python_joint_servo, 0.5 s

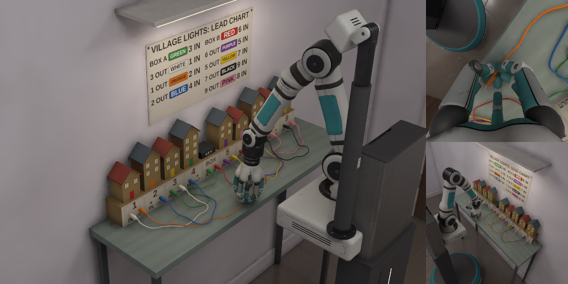R joints -10 12 141 15 27 13, 386 89 877, 0 12 -99, 96 -28 -4, 15, tips 0 -14 146, 14 -5 146, 9 12 145, -8 15 147, -17 -8 147. Torso joints 667. Base. Camera -800 1597 2229, 58 -64 -50, -74 -67 1
arm.servo_j([-0.179, 0.216, 2.455, 0.260, 0.468, 0.233])
arm.gripper.move(0.015)
arm.move_thumb(0.000, -0.014, 0.146)
arm.move_index(0.014, -0.005, 0.146)
arm.move_middle(0.009, 0.012, 0.145)
arm.move_ring(-0.008, 0.015, 0.147)
arm.move_little(-0.017, -0.008, 0.147)
torso.move(0.667)
base.move(0.000, 0.000, 0.000)

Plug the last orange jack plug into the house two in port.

arm.servo_j([-0.173, 0.185, 2.457, 0.246, 0.496, 0.243])
arm.gripper.move(0.012)
arm.move_thumb(0.000, -0.016, 0.147)
arm.move_index(0.015, -0.004, 0.146)
arm.move_middle(0.009, 0.013, 0.146)
arm.move_ring(-0.009, 0.013, 0.146)
arm.move_little(-0.015, -0.005, 0.146)
